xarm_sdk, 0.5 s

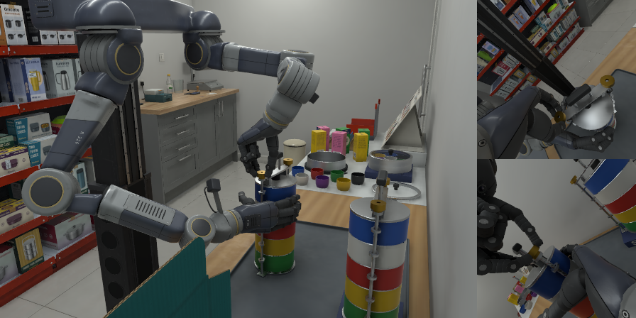R 370 -26 205, -12 99 0, 99 12 0, 96, tips 15 -24 117, 21 117 118, 4 117 118, -12 118 115, -29 114 95. L 367 -72 285, 5 -1 -100, 96 -29 5, 16, tips 16 -31 124, 23 -64 126, 6 -61 124, -10 -43 56, -22 -42 51. Base. Camera 660 -882 575, -38 88 -29, 92 39 -2
right.set_servo_cartesian([369.5, -25.8, 205.0, -45.3, -89.6, -37.6])
right.set_gripper_position(850)
right.move_thumb(15.0, -23.7, 117.3)
right.move_index(20.9, 117.1, 117.9)
right.move_middle(4.0, 117.2, 118.4)
right.move_ring(-12.2, 117.6, 115.0)
right.move_little(-28.6, 114.4, 94.8)
left.set_servo_cartesian([366.8, -72.5, 285.5, 177.2, -0.2, 73.2])
left.set_gripper_position(146)
left.move_thumb(16.3, -31.3, 123.9)
left.move_index(23.2, -64.0, 125.8)
left.move_middle(6.4, -61.4, 124.4)
left.move_ring(-10.0, -43.0, 55.9)
left.move_little(-21.9, -41.8, 50.7)
base.move(0.0, 0.0, 0.0)

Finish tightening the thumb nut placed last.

right.set_servo_cartesian([369.6, -26.0, 204.9, -60.3, -89.7, -22.5])
right.move_thumb(15.5, -23.5, 116.9)
right.move_index(20.9, 117.0, 118.0)
right.move_middle(3.9, 117.6, 118.8)
right.move_ring(-12.3, 117.7, 114.8)
right.move_little(-28.6, 114.5, 94.9)
left.set_servo_cartesian([367.2, -72.4, 285.7, 177.1, -0.2, 73.2])
left.set_gripper_position(224)
left.move_thumb(15.9, -26.7, 124.2)
left.move_index(23.3, -68.8, 125.9)
left.move_middle(6.4, -65.9, 125.0)
left.move_ring(-10.0, -41.9, 55.9)
left.move_little(-21.6, -41.8, 50.6)
base.move(0.1, -0.1, 0.0)
